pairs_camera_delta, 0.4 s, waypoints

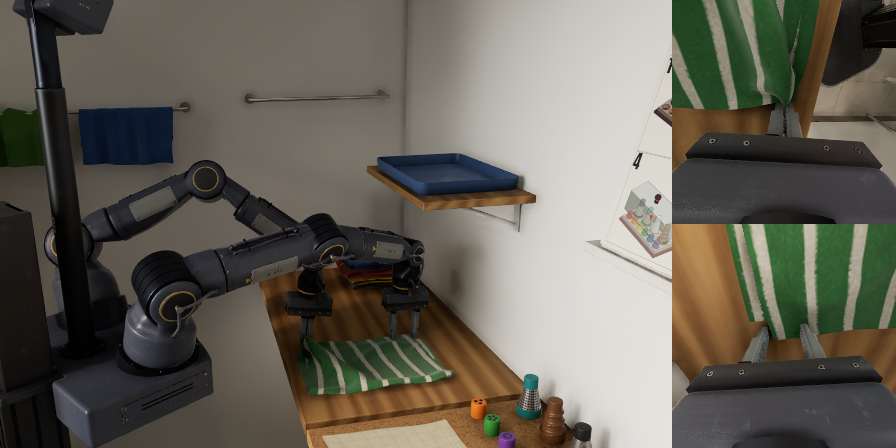R 176 283 1625, -1 96 27, -97 5 -22, 45. L -79 290 1565, -13 96 24, -97 -6 -25, 2. Base. Camera 729, -1 -96 -27

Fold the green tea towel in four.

R: position x=-3 y=+2 z=+0 rotation rx=+0.1 ry=+0.1 rz=-0.4 grip=-13 | L: position x=+0 y=+0 z=+0 rotation rx=+0.0 ry=+0.0 rz=-0.1 grip=-2 | base forward=+0 left=+0 turn_left=+0.0
